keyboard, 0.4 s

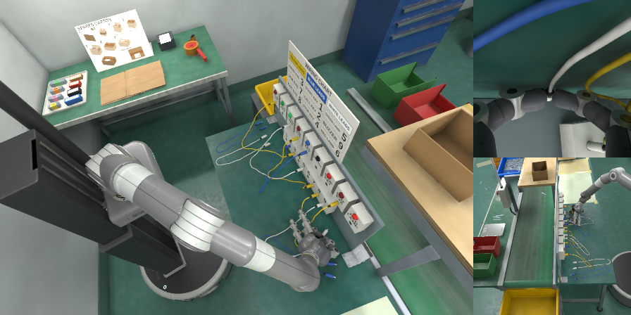R 216 1021 266, 44 67 60, -74 -12 67, 5, tips 0 -18 158, 30 126 156, 0 10 161, -30 122 160. Base. Camera 1781, -11 83 54, 99 13 0

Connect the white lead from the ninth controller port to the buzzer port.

> a8 r22 s9 x5 thumb 0 19 -10 index 0 -10 8 middle 0 -26 -18 ring 0 -13 11
